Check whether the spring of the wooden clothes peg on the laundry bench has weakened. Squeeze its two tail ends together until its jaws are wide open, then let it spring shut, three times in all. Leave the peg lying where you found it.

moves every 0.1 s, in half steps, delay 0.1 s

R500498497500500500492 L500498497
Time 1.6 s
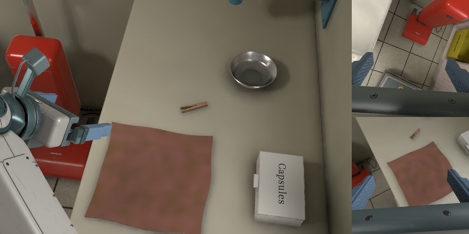C555 R461650353540573556584496446110e484649255 L277697439520590538595472515110e191633369

R504504505501502498500
R513512517503508500483
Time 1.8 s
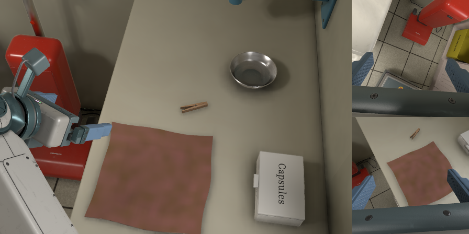C555 R461650353540573556584495446110e484649255 L277697439520590538595472515110e191633369

R524526532504514498500
R536536546505518496475
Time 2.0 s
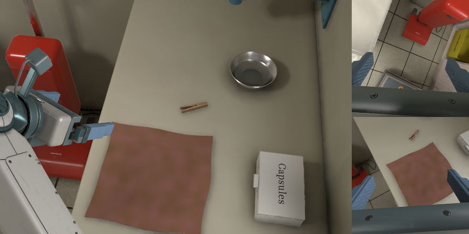C555 R463652356542572555582496443093e486649257 L277697439520590538595472515110e191633369

R542548558505520496500
R549556565505520496491
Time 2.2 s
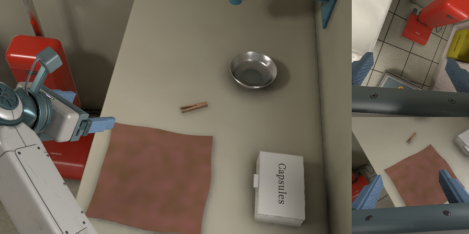C555 R466655359545571554579496439085e487650259 L277697439520590538595472515110e191633369

R553562570505522496500
R553564570508522496492
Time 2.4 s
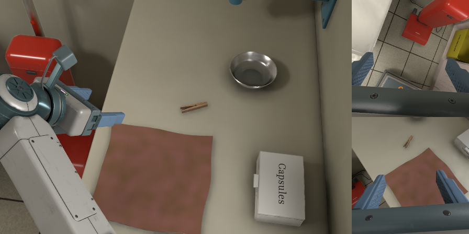C555 R470660366549570552575496434076e488649263 L277697439520590538595473515110e192633369

R553566570508522496500
R551568573508522496491
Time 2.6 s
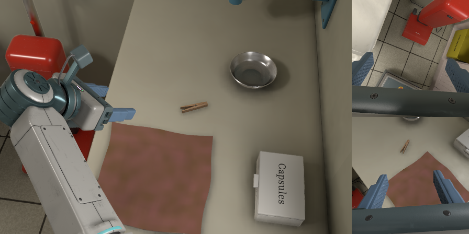C555 R477668374555568549569497428068e487639267 L277697439520590538595473515110e191633369

R552570575506522495500
R552572575506520495492
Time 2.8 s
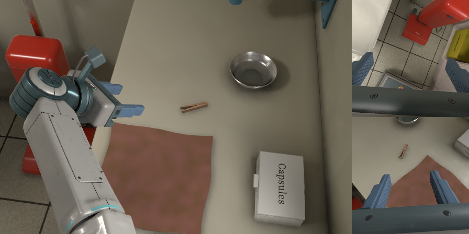C555 R482675380559566546563497423059e483625272 L277697439520590538595473515110e191633369

R551576573506520495500
R552578575507520497491
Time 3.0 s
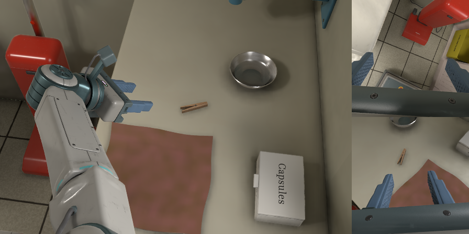C555 R486681387563565543558498419051e480614283 L277697439520590538595472515110e191633369

R554582573507520497500
R552582575507518497500
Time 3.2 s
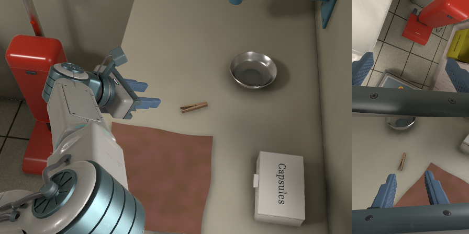C555 R490687392565564541554498416042e478609290 L277697439520590538595473515110e191633369

R549582572504514498500
R547578568504510498500
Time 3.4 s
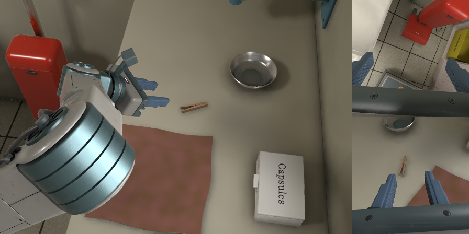C555 R496696400568562538549499413042e473602313 L277697439520590538595473515110e191633369

R543572560
R536564553503502500497
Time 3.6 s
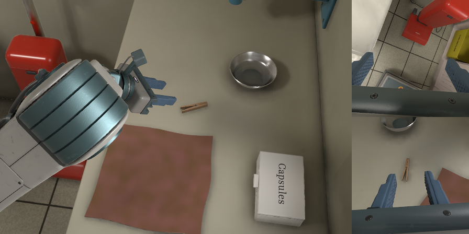C555 R500703406570562537547500412042e472603325 L277697440520590538595472515110e191633369

R530552541500500500497
R522538531500500500500
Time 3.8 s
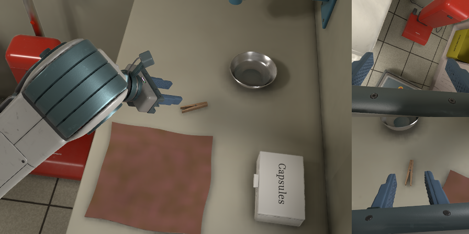C555 R502707409570562537547500412042e471604329 L277697439520590538595472515110e191633369

R513524519
R506510509
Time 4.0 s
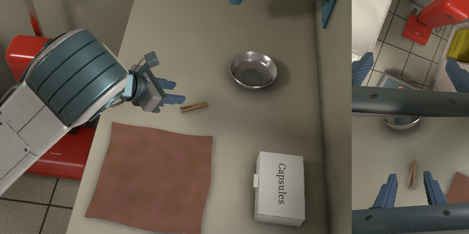C555 R504712413570562536547500411039e470606337 L277697439520590538595472515110e191634369

hold
hold
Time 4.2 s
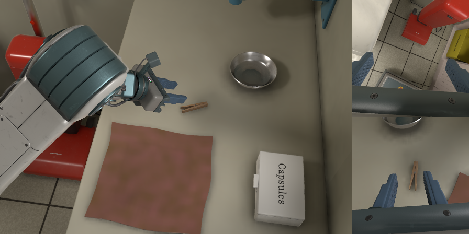C555 R504712413570562536546500411039e470606338 L277697439520590538595472515110e191633369

hold
hold
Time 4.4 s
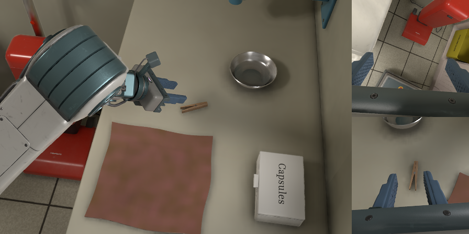C555 R504712413570562537547500411039e470606338 L277697439520590538595472515110e191633369

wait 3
R501496496
hold
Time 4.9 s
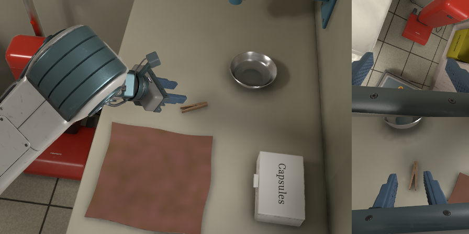C555 R504712413570562537547500411039e470606337 L277697439520590538595472515110e191633369

hold
hold
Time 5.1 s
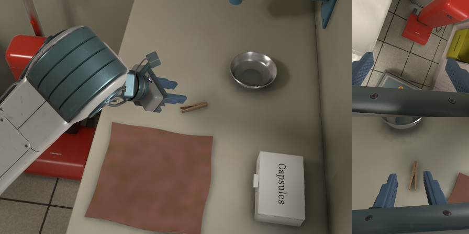C555 R504712413570562537547500411039e470606337 L277697439520590538595472515110e191633369

R501502498500500500495
R506528502500502500500
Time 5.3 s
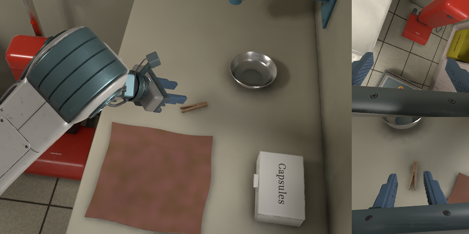C555 R504712413570562537547500411039e470606337 L277697439520590538595472515110e191633369

R512558504500504500489
R517576507
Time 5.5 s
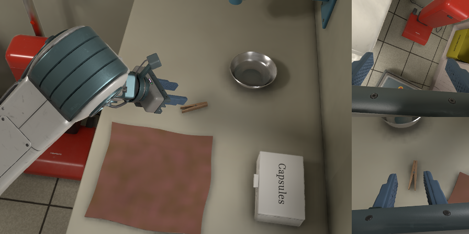C555 R505716413570562536546500411039e471609341 L277697439520590538595472515110e191633369

R517578507501504498500 L500498500
R514562505
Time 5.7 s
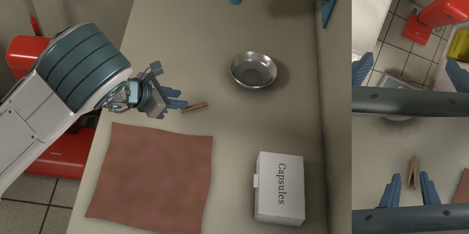C555 R507723414571562535545500411028e471613346 L277697439520590538595472515110e191633369

R509542501
R504520498
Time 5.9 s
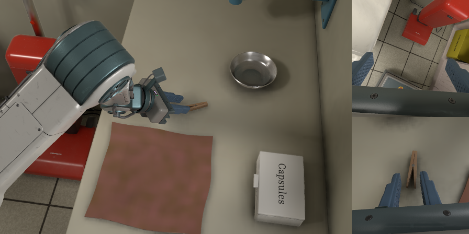C555 R508728415571561535544500410028e471616350 L277697440520590538595473515110e191633369

R501506498
hold
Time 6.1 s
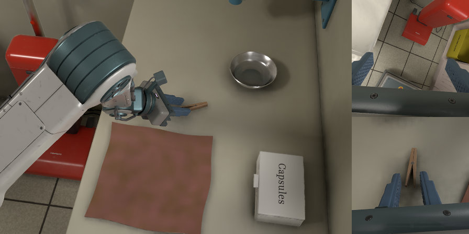C555 R508729415571561535544500410028e471617351 L277697439520590538595472515110e191633369

hold
hold
R501498498500500500496
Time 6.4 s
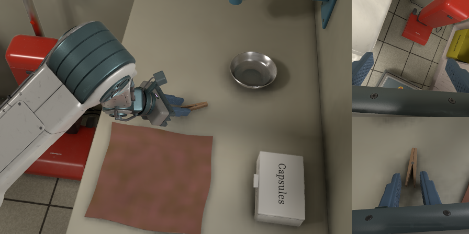C555 R508729415571561535544500410028e471617351 L277697439520590538595472515110e191634369

R503498500500500500472
hold
hold
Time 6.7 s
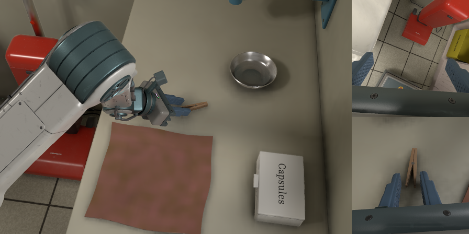C555 R508729415571561535544500410028e471617351 L277697439520590538595472515110e191633369

hold
R498498499
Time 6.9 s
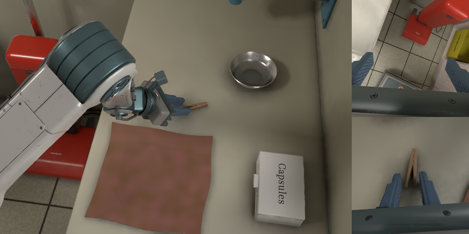C555 R508729415571561535544500410016e471617351 L277697439520590538595472515110e191633369

hold
hold
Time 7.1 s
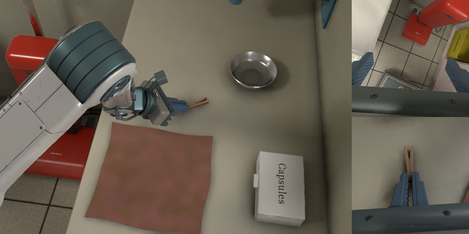C555 R508729415571561535544500410005e471617351 L277697439520590538595472515110e191633369

hold
R500498497502500501518
hold
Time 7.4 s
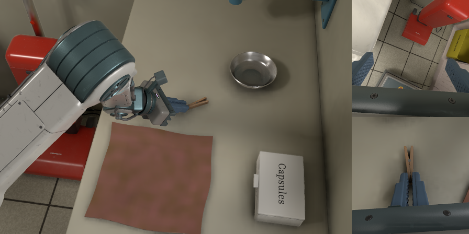C555 R508729415571561535544500410005e471617351 L277697439520590538595472515110e191633369

hold
R501498498
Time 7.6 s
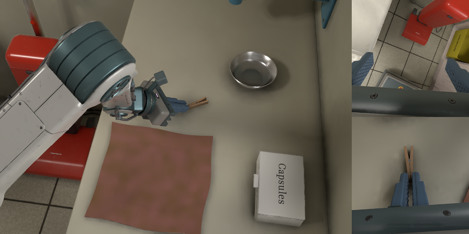C555 R508729415571561535544500410005e471617351 L277697439520590538595472515110e191633369

hold
hold
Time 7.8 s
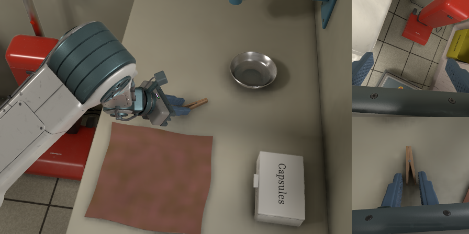C555 R508730415571561535544500410023e472617351 L277697439520590538595472515110e191633369

R503498500
R507498500
R509498501500500500476
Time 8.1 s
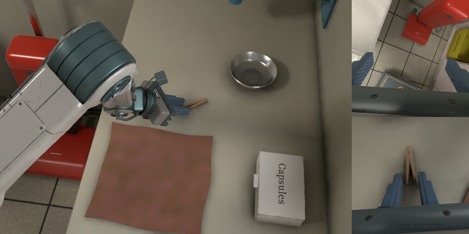C555 R509730415571561535544500410023e472617351 L277697439520590538595472515110e191633369

hold
hold
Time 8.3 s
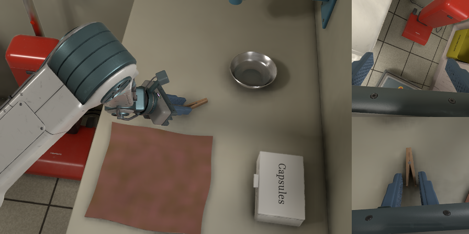C555 R509730416571561535544501410023e472617351 L277697439520590538595472515110e191633369

hold
hold
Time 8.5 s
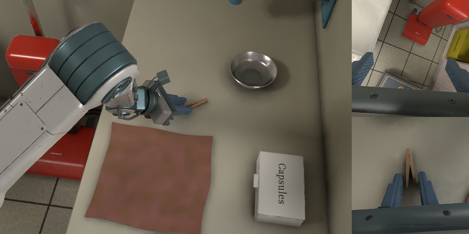C555 R510730416571561535544500410010e472617351 L277697439520590538595472515110e191633369

hold
hold
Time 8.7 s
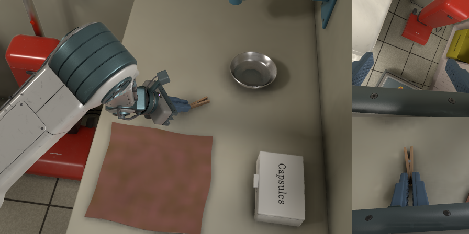C555 R510730416571561535544500410006e472617351 L277697439520590538595472515110e191633369

hold
R500496497500500500518
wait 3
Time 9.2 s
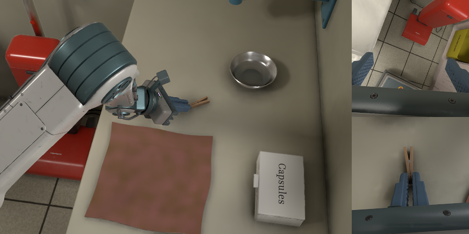C555 R510729416571561535544500410006e472617351 L277697439520590538595472515110e191633369

hold
hold
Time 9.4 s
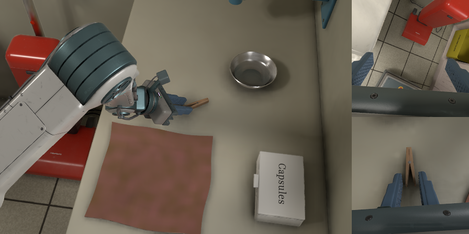C555 R510729416571561535544500410024e472617351 L277697439520590538595472515110e191633369

R501498498
R504498501
R504498501500500500476
hold
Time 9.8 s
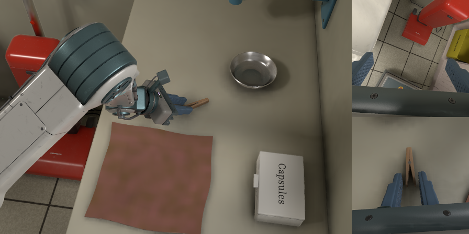C555 R510729416571561535544500410024e472617351 L277697439520590538595472515110e191633369

hold
hold
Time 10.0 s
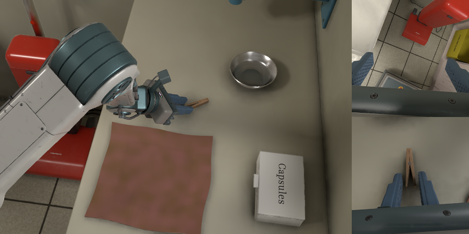C555 R510729416571561535544500410010e472617351 L277697439520590538595472515110e191633369

hold
hold
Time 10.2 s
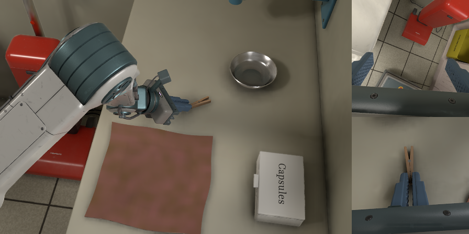C555 R510729416571561535544500410005e472617351 L277697439520590538595472515110e191633369

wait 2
R496498492500502500500
R489498487500504500500
R486498485500504500500
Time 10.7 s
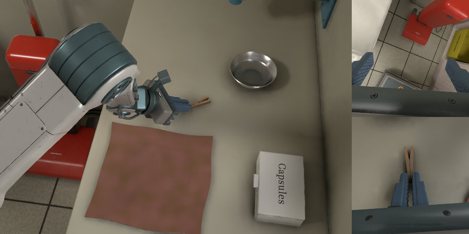C555 R510729415571561534543500410005e472617351 L277697439520590538595472515110e191633369

R488498486500504500522
hold
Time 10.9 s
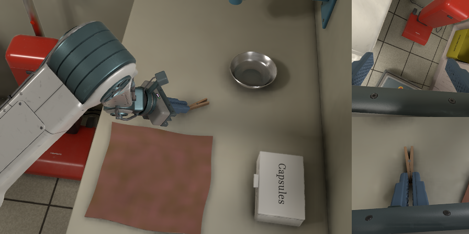C555 R508730414572561533542500409005e471617351 L277697439520590538595472515110e191633369

hold
hold
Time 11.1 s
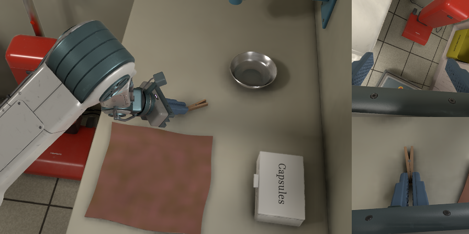C555 R508729414572561533542500409005e471617351 L277697439520590538595472515110e191633369

hold
hold
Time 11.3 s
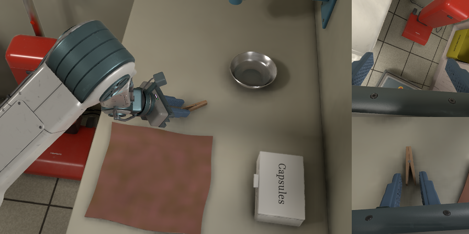C555 R508730414572561533542500409027e471617351 L277697439520590538595472515110e191633369

R500494497500500500507
R496480492500498500500
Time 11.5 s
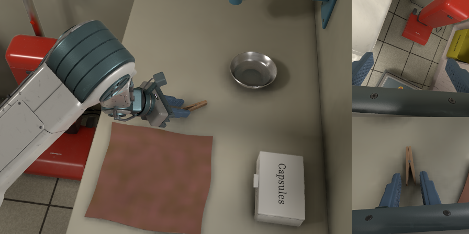C555 R508729414572561533542500409034e471617351 L277697439520590538595472515110e191633369

R489460487500496500510
R480438476500492500500
